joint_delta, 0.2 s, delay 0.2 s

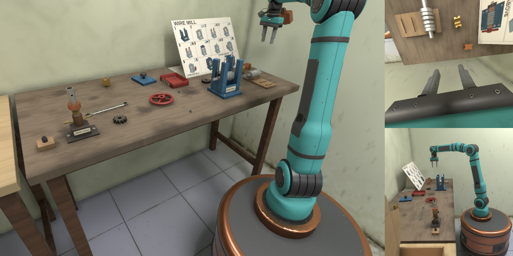R joints 10 10 86 0 84 49, 749 -127 984, 0 0 -100, 86 51 0, 44. Base. Camera -460 533 1257, 81 -18 -55, -18 -98 4

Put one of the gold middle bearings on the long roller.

R468492523500486525500 B500500500
